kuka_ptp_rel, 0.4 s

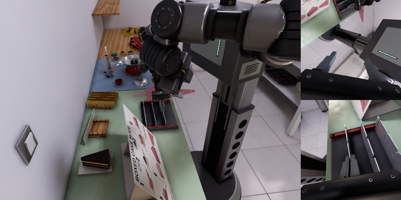R joints 20 63 -99 117 8 -11 -156, 224 -212 45, 25 68 -69, 94 -34 0, 2. L joints 122 39 -110 108 -71 68 -74, 376 201 507, -61 -35 -71, -61 -35 70, 80. Torso joints 855. Base. Camera 714 663 851, -34 -73 -59, -90 44 -3

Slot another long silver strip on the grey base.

R: PTP_REL {A1 -0.20, A2 0.02, A3 -0.01, A4 -0.27, A5 0.29, A6 0.25, A7 -0.19}
R: GRIP(13.1)
L: PTP_REL {A1 -0.06, A2 -0.09, A3 0.18, A4 0.05, A5 0.10, A6 -0.04, A7 0.30}
